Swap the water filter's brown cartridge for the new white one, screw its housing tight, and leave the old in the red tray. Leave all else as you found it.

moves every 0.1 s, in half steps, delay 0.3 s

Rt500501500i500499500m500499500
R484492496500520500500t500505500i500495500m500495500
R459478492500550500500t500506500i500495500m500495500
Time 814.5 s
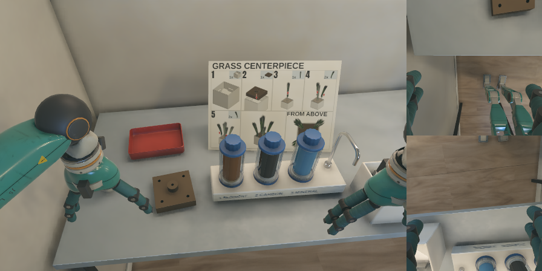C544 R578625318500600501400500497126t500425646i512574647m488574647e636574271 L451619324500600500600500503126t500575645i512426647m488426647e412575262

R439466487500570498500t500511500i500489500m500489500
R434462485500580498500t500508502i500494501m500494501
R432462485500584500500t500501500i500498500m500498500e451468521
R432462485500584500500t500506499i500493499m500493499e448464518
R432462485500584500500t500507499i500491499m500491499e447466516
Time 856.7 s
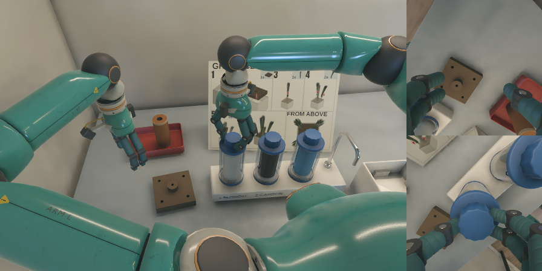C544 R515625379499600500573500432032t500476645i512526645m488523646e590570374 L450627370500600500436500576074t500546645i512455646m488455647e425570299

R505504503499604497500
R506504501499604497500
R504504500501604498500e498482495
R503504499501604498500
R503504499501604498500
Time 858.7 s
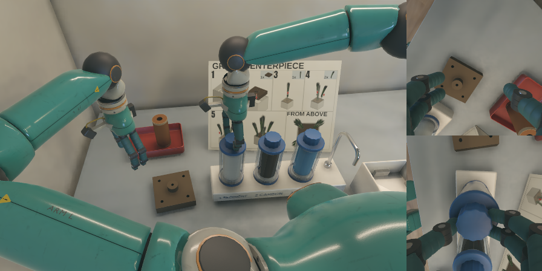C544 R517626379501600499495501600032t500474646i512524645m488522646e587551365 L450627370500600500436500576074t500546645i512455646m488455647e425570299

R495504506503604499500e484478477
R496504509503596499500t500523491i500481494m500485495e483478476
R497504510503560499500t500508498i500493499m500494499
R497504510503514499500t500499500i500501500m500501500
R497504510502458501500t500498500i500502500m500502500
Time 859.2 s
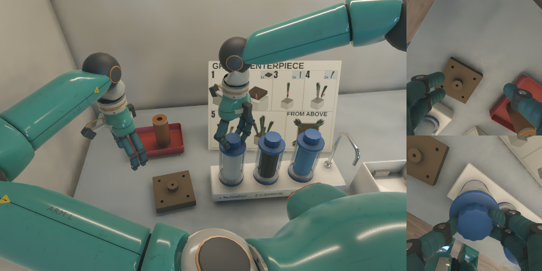C544 R516626378500600498580501560031t500475646i512525645m488522646e584545360 L450627370500600500436500576074t500546645i512455646m488455647e425570299

R498502508499414502500t500497500i500503500m500503500
R500500504499396502500t500496500i500504500m500502500e512522521
R502500501500392500500t500493500i500506501m500508500
R501498498500390500500t500493500i500504501e509522518
R500500500497392501500t500496500i500503501
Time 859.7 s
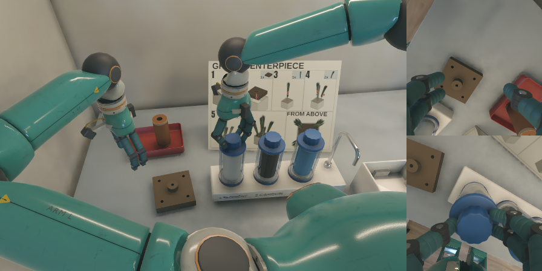C544 R516626379500600499575500566038t500471646i512527645m488526647e585546361 L450627370500600500436500576074t500546645i512455646m488455647e425570299

R499500502497392501500t500499500e509522518
R501500503499392502500t500501500
R501500498499392502500i500501500e507520512
R501500498499392502500
R498500499500392500500
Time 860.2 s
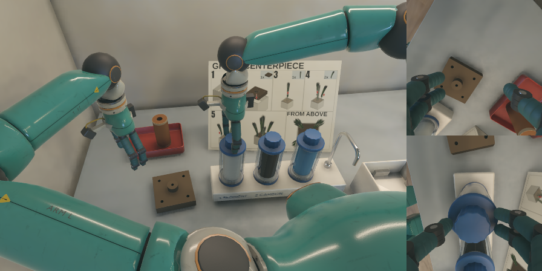C544 R516626379501600499481501598052t500464646i512532647m488533647e587552366 L450627370500600500436500576074t500546645i512455646m488455647e425570299

R500504500498392499500e501522512
R500500500497392501500
R500500500499392502500
R500500500499392502500e501516507
R500502500500392500500
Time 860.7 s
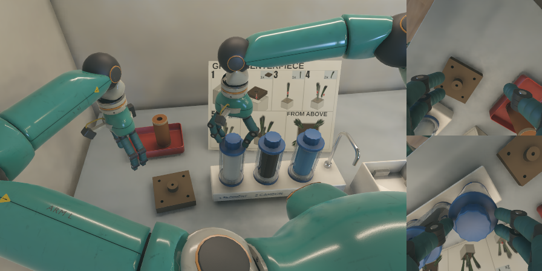C544 R516626379501600500406501534051t500465646i512533647m488534647e589558369 L450627370500600500436500576074t500546645i512455646m488455647e426570299

R500500500500392500500
R500502500498392499500e501518507
R500500500497392501500
R500500500499392502500e502514505
R500500500499392502500
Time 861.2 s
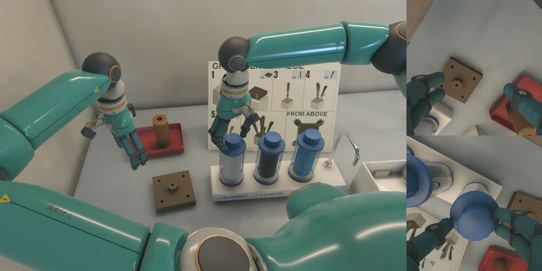C544 R516626379500600500423501437051t500465646i512533647m488534647e590564372 L450627370500600500436500576074t500546645i512455646m488455647e425570299

R500500500500392500500
R500504500500390500500e500514504
R500500500499392502500
R500498500497392501500
R500500500497398501500t500505500i500496500m500496500e499510502
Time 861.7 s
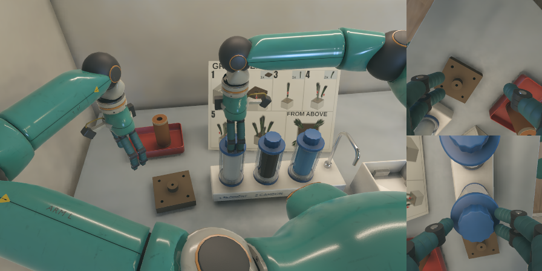C544 R516626379500600500515500401051t500465646i512533647m488534647e590569374 L450627370500600500436500576074t500546645i512455646m488455647e425570299

R500502500500438500500t500512500i500488500m500488500
Rt500513500i500488500m500488500
R500500500t500502500i500499500m500499500
Rt500509497i500495498m500494498
Rt500521492i500486495m500484495
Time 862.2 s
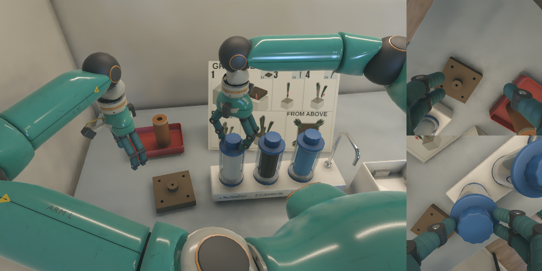C544 R516626379500600500586500449043t500470646i512529647m488530647e590571374 L450627370500600500436500576074t500546645i512455646m488455647e425570299

Rt500531486i500477492m500476491
R500500500500508500500m500476491
R500500500500546500500t500530486i500477492m500474491
R500500500500586500500
R500498500503604499500e502484496
R498498499503608499500
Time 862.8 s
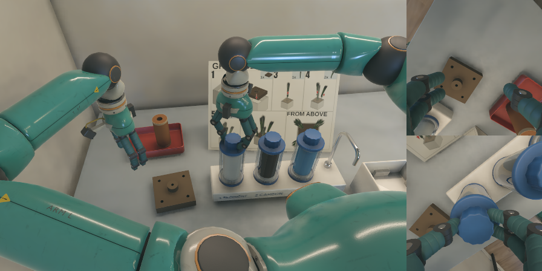C544 R516626379500600500585500448032t500475645i512524646m488526646e590571374 L450627370500600500436500576074t500546645i512455646m488455647e425570299

R498500499502610501500e500482496
R497500501502610501500
R496498500501608498500
R495500502501608498500e496482494
R495500502503610499500
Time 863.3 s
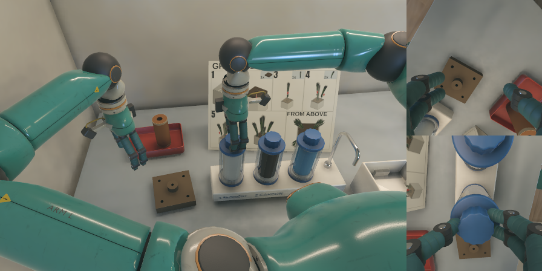C544 R517627379500600500508500400032t500476645i512524646m488526646e591568373 L450627370500600500436500576074t500546645i512455646m488455647e425570299

R495498502504610500500
R496498505503608499500e496480489
R495500506503608499500
R495500506503610499500
R497500507503610499500e494478490
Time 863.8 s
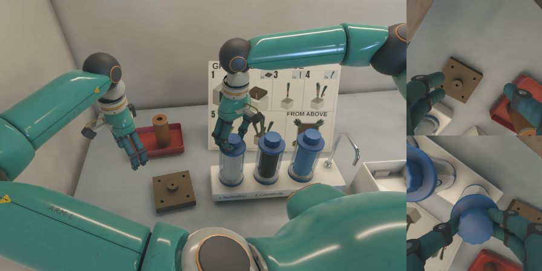C544 R517627379501600500418500442032t500475645i512523646m488525646e590564372 L450627370500600500436500576074t500546645i512455646m488455647e425570299

R498500508504608497500e491474487
R498500508502608496500e491478487
R499500506501610498500e493480488
R501500507501610498500
R501500507501608498500e492478485
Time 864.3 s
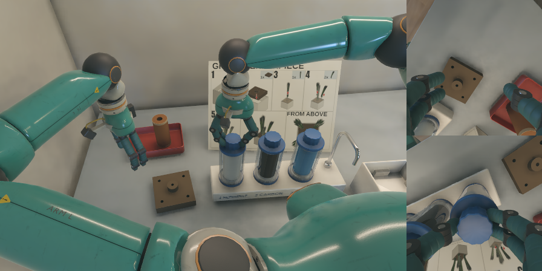C544 R516627378500600500408501540032t500475645i512523646m488525646e589558370 L450627370500600500436500576074t500546645i512455646m488455647e425570299

R501500507502608496500
R501500507502610496500
R504500506501610498500i500480493m500476492e493478483
R504500506500608500500
R503500504501608498500e490476480
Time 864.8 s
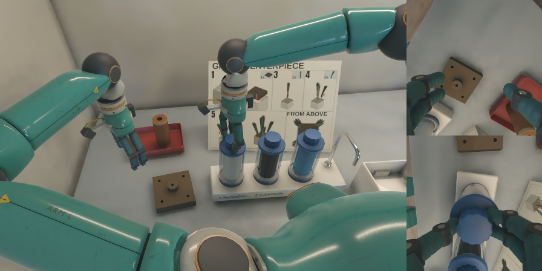C544 R516627379501600500488500599032t500474645i512522646m488525646e587552366 L450627370500600500436500576074t500546645i512455646m488455647e425570299

R503500504501610498500
R503500504501602498500t500524491i500484495m500482494e488478479
R504498502500562500500t500508498i500494499m500493499
R504498502500512500500t500499500i500501500m500501500
R502500501500458500500t500498500i500502500m500502500
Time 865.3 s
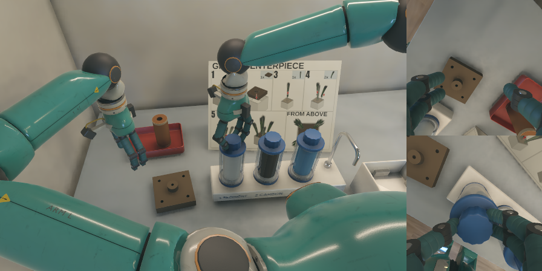C544 R516627379500600500579500561032t500475645i512523646m488525646e584546361 L450627370500600500436500576074t500546645i512455646m488455647e425570299

R502500501500418500500t500498500i500503500m500503500e509518518
R502500501497400501500t500497500i500504500m500504500
R500500500497396501500t500494500i500508500m500506500e511522519
R500502500499396502500t500494499
R500500500499398502500
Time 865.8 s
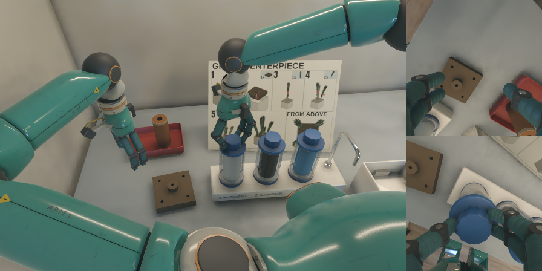C544 R516627379500600500576500565038t500471646i512525646m488527647e585547361 L450627370500600500436500576074t500546645i512455646m488455647e425570299

R500500500500398500500t500499500m500502500e507520514
R500500500500398500500t500501500i500501500
R499500497497396501500e505520513
R500500500497396501500
R500500500499398502500
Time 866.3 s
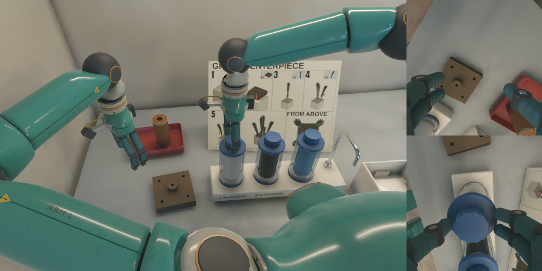C544 R516627380501600500488500599051t500464645i512532646m488533647e587553366 L450627370500600500436500576074t500546645i512455646m488455647e426570299

R500500500499398502500e505516509
R500500500500398500500
R500500500500404500500t500504500i500496500m500496500
R500502500498442499500t500512500i500489500m500488500
R500500500500488500500i500489500m500488500
